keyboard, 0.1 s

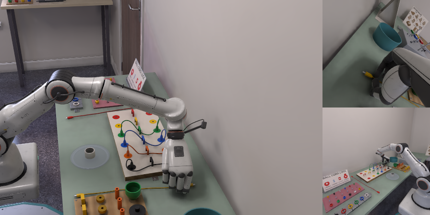R 115 1004 1036, 0 100 0, 11 0 -99, 0, tips 24 52 155, 26 78 157, 9 62 105, -14 57 94, -30 55 85. Base. Camera 1002, 2 53 85, 100 -4 0

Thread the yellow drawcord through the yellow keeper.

> thumb 0 1 0 index 1 -2 0
